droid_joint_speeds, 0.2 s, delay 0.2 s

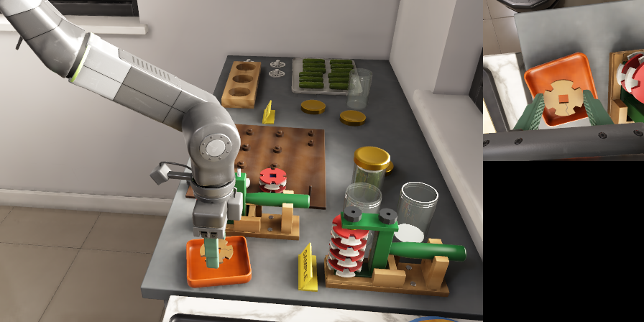R joints 39 47 77 0 56 21, 447 -397 47, 0 0 -100, 87 49 0, 57. Torso joints 426. Base. Camera 28 -770 596, 67 50 -55, 60 -80 -1

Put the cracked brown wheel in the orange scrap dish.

[0.00, 0.08, 0.02, 0.00, -0.10, 0.00, 0.56, 0.000, 0.000, 0.000, 0.00]
